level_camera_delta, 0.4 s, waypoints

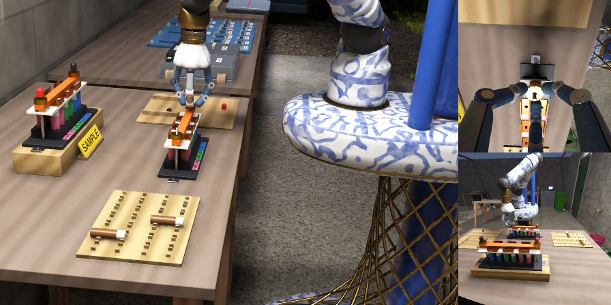R -70 453 1380, -1 100 2, 84 2 -54, 24, tips 0 -20 147, 18 10 147, -15 11 147. Base. Camera 557, 2 39 92, 100 -5 0

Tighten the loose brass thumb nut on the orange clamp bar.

R501499501501423498521t500490500i509505499m490505500 B500500500
